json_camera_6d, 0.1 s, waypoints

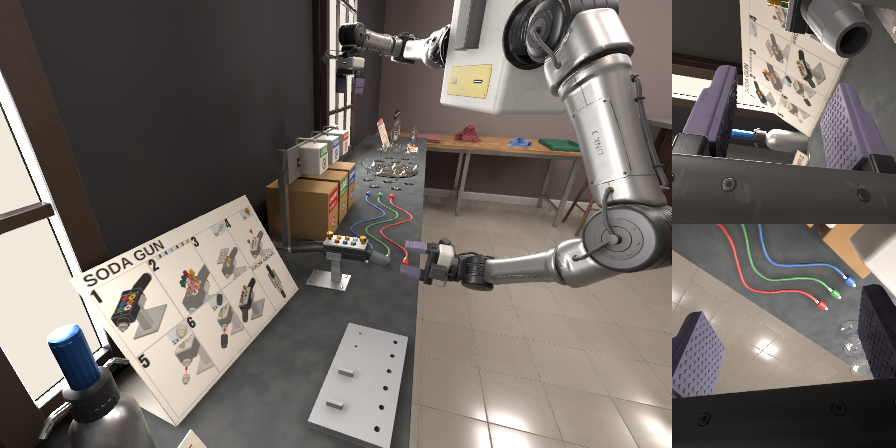R 48 -490 1139, -5 92 39, -57 -35 75, 94. L 183 88 797, -96 -19 20, -10 91 41, 60. Base. Camera 549, 1 -91 -42
{"right": {"position": [0.048, -0.490, 1.139], "rotation": [-0.821, 0.185, -0.540, -0.568, -0.346, 0.747], "gripper": 0.094}, "left": {"position": [0.183, 0.088, 0.797], "rotation": [0.259, -0.370, 0.892, -0.098, 0.909, 0.405], "gripper": 0.060}, "base": [0.000, 0.000, 0.000]}

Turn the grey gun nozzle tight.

{"right": {"position": [0.049, -0.491, 1.138], "rotation": [-0.821, 0.186, -0.539, -0.568, -0.347, 0.746], "gripper": 0.094}, "left": {"position": [0.203, 0.053, 0.742], "rotation": [0.270, -0.372, 0.888, 0.190, 0.925, 0.329], "gripper": 0.060}, "base": [0.000, 0.000, 0.000]}
